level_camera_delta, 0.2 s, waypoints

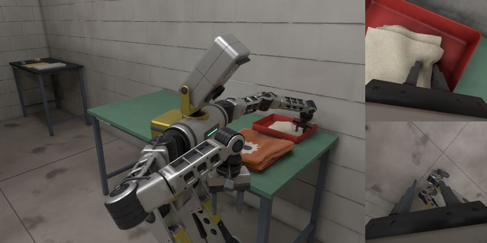R 111 518 647, 0 100 0, -99 0 -11, 59. L 686 680 1548, 6 87 49, 84 22 -50, 29. Base. Camera 1506, -1 36 93, 100 2 0

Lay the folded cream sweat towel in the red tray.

R500500500 L498502502502498504495 B500500500
